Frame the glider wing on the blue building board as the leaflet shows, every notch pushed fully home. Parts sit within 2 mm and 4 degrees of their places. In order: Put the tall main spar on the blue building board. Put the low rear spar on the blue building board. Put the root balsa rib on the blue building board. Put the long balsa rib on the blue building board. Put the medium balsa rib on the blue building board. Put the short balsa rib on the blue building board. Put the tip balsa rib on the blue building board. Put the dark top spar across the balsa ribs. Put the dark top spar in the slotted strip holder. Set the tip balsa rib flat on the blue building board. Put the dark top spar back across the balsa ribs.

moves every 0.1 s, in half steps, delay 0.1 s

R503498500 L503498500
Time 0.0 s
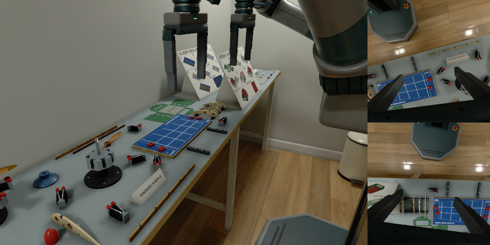C523 R556541489500600500442500418128e603487559 L503540408500600500442500418128e531464328

B503496496
B509486485
R504500505 B518473470
L505496514 B525461458
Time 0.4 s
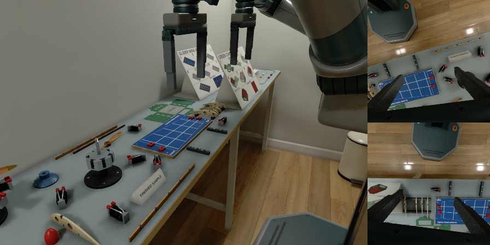C523 R559540497500600501439501421128e609487567 L503540419500600501439501421128e527464340

B530453450
B531451449
B528455452
B523464461
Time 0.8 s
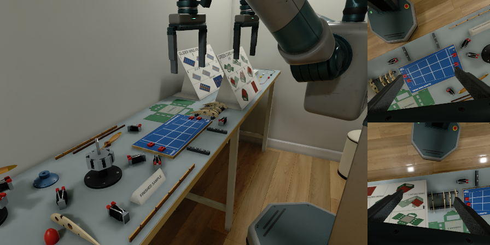C523 R573541534500600499428500430128e631487593 L506540465500600499428500430128e519464380

B515477474
B506490488
hold
hold
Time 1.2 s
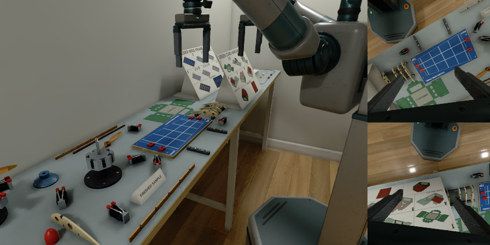C523 R579541544500600499425500434128e640486601 L509540479500600499425500434128e517464393

hold
hold
hold
hold
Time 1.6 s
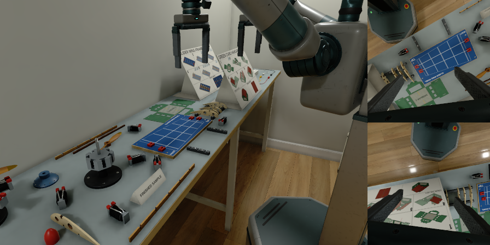C523 R578541544500600500425500434128e640487601 L508540478500600500425500434128e517464393

hold
hold
hold
hold
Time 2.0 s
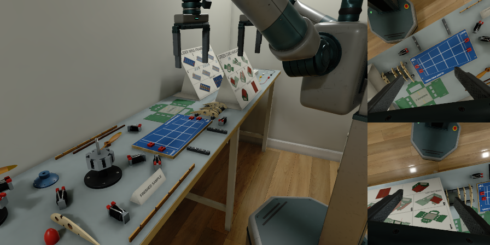C523 R578541543500600500425500434128e640487601 L508540477500600500425500434128e517464393

hold
R503504500 L503502500
R503516500e497520500 L503514500e498518503
R503534500e497538500 L503534500e498536503
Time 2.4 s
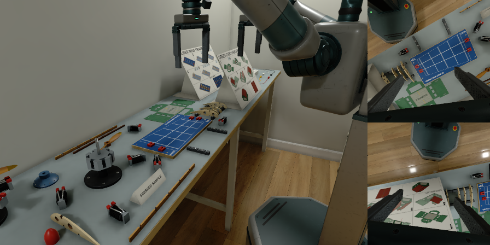C523 R578542543500600500425500434128e639487601 L508541477500600500425500434128e517464393

R503552500e499554502 L503552500e498550503
R503560500e499560502 L503560500e496554505
R503558500e499560502 L503558500e496554505
R503554500e499558502 L504554498e498554503
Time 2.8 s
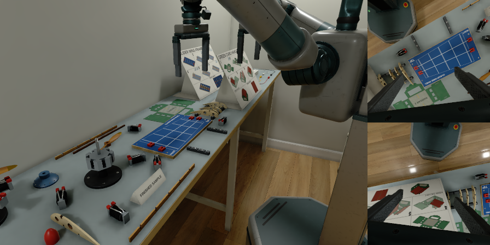C523 R578550543500600500425500434128e639494601 L508549477500600500425500434128e517471393

R503552500e499556502 L504552498e498554503
R503550500e499554502 L504548498e498552503
R503546500e500552500 L503546500e499550504
R503536500e500546497 L503536500e502548504
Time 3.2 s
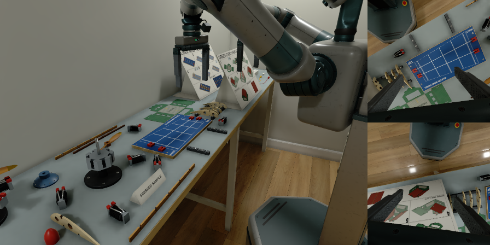C523 R578561543500600500425500434128e639506601 L508560477500600500425500434128e517482393

R503520500
hold
hold
hold
